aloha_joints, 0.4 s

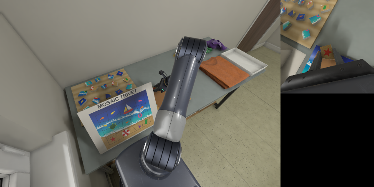R joints 49 63 82 55 50 -131, 482 -272 856, 49 40 -78, 64 -77 0, 39. Torso joints 572. Base. Head -29 53. Camera 6 116 1590, 53 -29 -80, -48 -88 0
[0.857, 1.091, 1.438, 0.967, 0.871, -2.295, 0.35, 0.572, 0.000, 0.000, 0.000, -0.504, 0.921]

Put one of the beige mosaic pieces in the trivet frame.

[1.074, 1.076, 1.512, 0.806, 0.968, -2.483, 0.30, 0.572, 0.000, 0.000, 0.000, -0.503, 0.920]
